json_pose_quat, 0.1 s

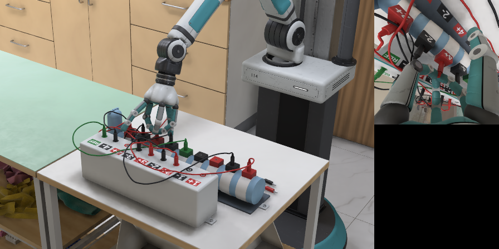R 701 -78 117, 43 7 -90, 19 97 16, 0, tips 0 -6 133, 92 -30 144, 4 5 134, -6 6 135, -93 -30 143. Base. Camera 1972 957 1006, -72 -52 -46, -59 81 1
{"arm": {"position": [0.701, -0.078, 0.117], "rotation": [0.213, 0.109, 0.969, 0.060], "gripper": 0.000, "thumb": [0.000, -0.006, 0.133], "index": [0.092, -0.030, 0.144], "middle": [0.004, 0.005, 0.134], "ring": [-0.006, 0.006, 0.135], "little": [-0.093, -0.030, 0.143]}, "base": [0.000, 0.000, 0.000]}

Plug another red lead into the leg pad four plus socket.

{"arm": {"position": [0.700, -0.078, 0.122], "rotation": [0.211, 0.110, 0.969, 0.060], "thumb": [0.000, -0.013, 0.131], "index": [0.105, -0.034, 0.135], "middle": [0.008, 0.011, 0.131], "ring": [-0.007, 0.010, 0.131], "little": [-0.107, -0.035, 0.134]}}
